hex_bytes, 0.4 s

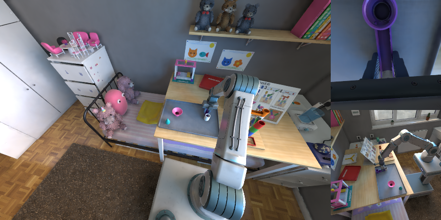R 352 745 583, 0 100 0, 99 0 -13, 25. Base. Camera 784, 0 78 63, 100 0 0

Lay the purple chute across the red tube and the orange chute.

7FF800791800800800DD4800800800
